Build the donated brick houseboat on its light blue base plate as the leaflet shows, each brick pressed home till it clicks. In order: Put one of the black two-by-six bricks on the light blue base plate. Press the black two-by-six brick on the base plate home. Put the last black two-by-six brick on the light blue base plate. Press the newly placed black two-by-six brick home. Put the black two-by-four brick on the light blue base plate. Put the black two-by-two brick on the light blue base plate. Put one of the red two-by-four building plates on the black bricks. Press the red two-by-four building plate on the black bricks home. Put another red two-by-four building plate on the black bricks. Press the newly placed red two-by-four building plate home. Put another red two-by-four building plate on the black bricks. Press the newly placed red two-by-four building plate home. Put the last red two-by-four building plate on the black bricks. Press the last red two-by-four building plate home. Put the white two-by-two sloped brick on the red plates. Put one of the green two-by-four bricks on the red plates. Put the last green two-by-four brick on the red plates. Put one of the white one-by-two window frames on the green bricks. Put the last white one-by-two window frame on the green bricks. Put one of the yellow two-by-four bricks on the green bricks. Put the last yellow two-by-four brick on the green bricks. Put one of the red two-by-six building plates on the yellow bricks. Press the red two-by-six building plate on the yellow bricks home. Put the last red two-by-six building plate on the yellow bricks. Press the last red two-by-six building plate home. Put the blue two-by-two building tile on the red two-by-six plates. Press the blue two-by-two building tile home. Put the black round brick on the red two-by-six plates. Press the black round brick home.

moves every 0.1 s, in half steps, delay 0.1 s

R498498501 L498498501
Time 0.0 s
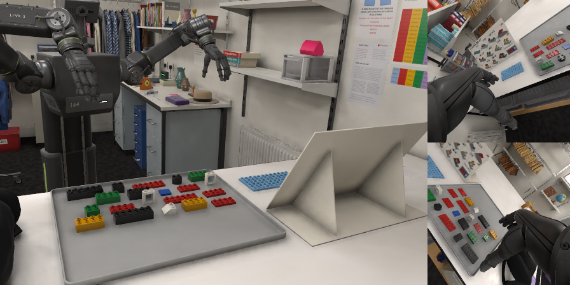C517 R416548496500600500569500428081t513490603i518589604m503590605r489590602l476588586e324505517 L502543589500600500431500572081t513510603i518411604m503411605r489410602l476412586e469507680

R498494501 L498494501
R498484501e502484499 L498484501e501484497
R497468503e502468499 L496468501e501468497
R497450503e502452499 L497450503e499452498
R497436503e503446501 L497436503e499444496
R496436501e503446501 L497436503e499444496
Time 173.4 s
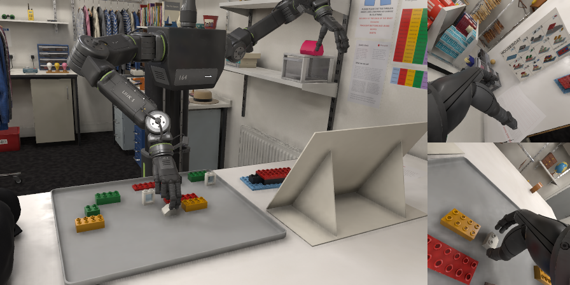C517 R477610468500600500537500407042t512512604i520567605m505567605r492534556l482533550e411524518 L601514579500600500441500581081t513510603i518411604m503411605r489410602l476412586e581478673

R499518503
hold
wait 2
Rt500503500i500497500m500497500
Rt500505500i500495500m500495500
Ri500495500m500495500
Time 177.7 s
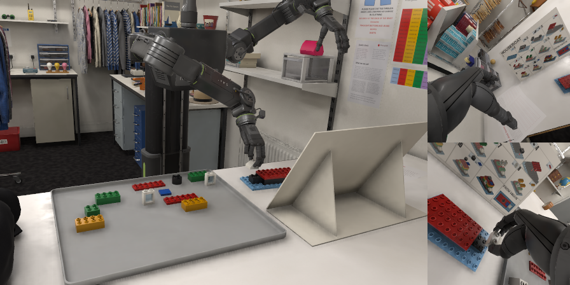C517 R538600523500600500537500407026t513519604i520557605m505558605r491535547l482535542e466521520 L601514579500600500441500581081t513510603i518411604m503411605r489410602l476412586e581478673

R501520504
hold
hold
hold
R497498503
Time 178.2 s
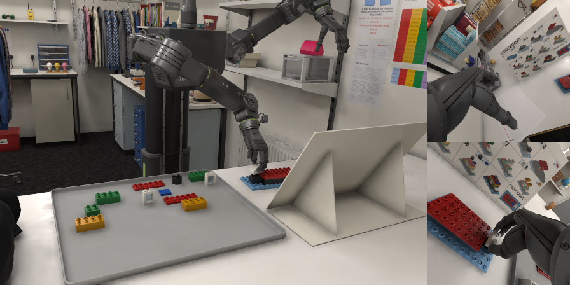C517 R540604525500600500537500407026t513519604i520557605m505558605r491535547l482535542e469523522 L601514579500600500441500581081t513510603i518411604m503411605r489410602l476412586e581478673

hold
hold
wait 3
R496498500
R495498498
hold
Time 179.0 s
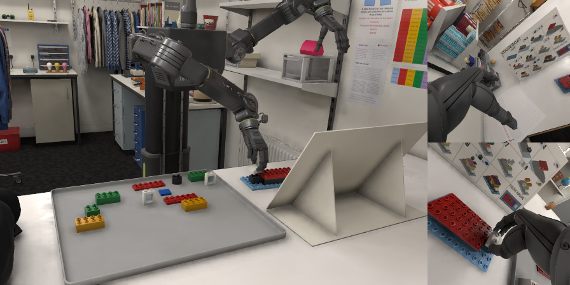C517 R540604525500600500537500407026t513519604i520557605m505558605r491535547l482535542e469523522 L601514579500600500441500581081t513510603i518411604m503411605r489410602l476412586e581478673

R496500500
hold
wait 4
R499502496500502500500
R500508494500506500500
R499512496
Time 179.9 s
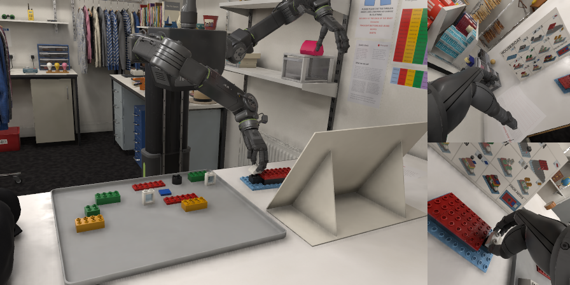C517 R540604525500600500537500407026t513519604i520557605m505558605r491535547l482535542e469523522 L601514579500600500441500581081t513510603i518411604m503411605r489410602l476412586e581478673

R499512498
R500508500
R501504502
hold
R499500503
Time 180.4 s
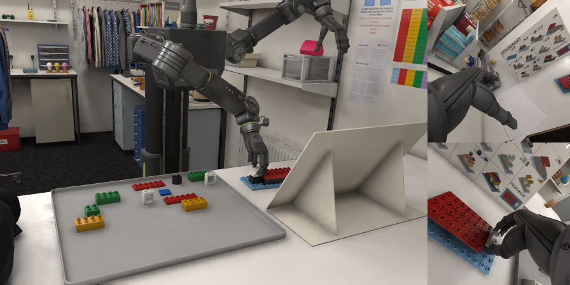C517 R541607524500600500535500406026t513519604i520557605m505558605r491535547l482535542e470525523 L601514579500600500441500581081t513510603i518411604m503411605r489410602l476412586e581478673

R498502501
R498508501
R496512501
R496516501t502529490i497484495m500486495r500501499
R496520500
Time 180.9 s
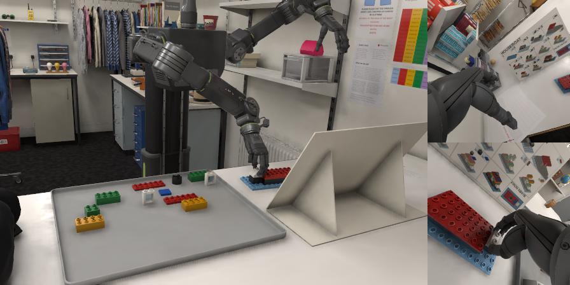C517 R541608525500600500535500406026t513519604i520557605m505558605r491535547l482535542e471526523 L601514579500600500441500581081t513510603i518411604m503411605r489410602l476412586e581478673

R496524500500500500500
R496522500
hold
hold
hold
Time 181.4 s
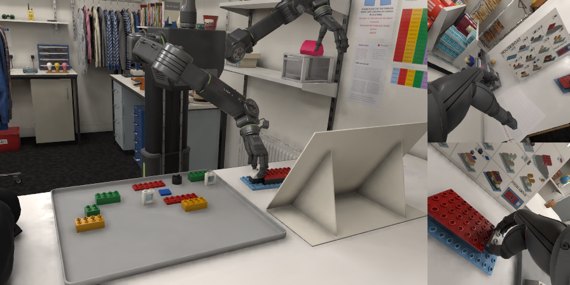C517 R541609525500600499535499406026t512519604i518557605m505557605r491536547l482535542e471527523 L601513580500600500441500581081t513510603i518411604m503411605r489410602l476412586e581478673

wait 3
R496512500t505536485i499481494m500483493
R496510501t505537483i499480493m500482492
R498516501
R498522501
R498524501
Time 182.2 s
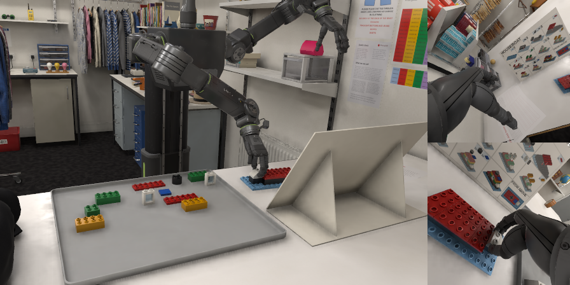C517 R541609524500600500535500406025t512519604i519557605m506557604r491536547l482535542e471527523 L601514579500600500441500581081t513510603i518411604m503411605r489410602l476412586e581478673

hold
hold
hold
hold
R498510501t504535485i498482494m498484494e503498503
R499500503t503527491i499487496m499488496e505490502
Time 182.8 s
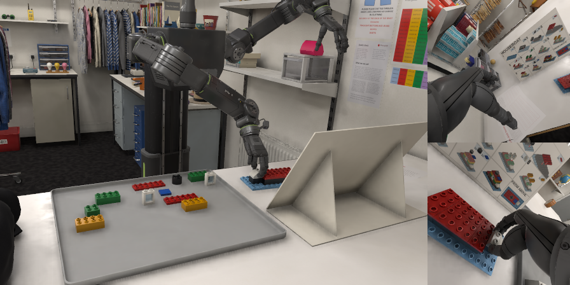C517 R541609524500600500535499406025t512519604i519557605m506557604r491536547l482535542e471527523 L601513579500600500441500581081t513510603i518411604m503411605r489410602l476412586e581478673

R499500503t501509498i500495499m500496499e503492501
Rt500499500i500501500m501500500
Rt500499500m501501500
Rt500499500i500502500m500502500
Rt500499500i500503500m500502500
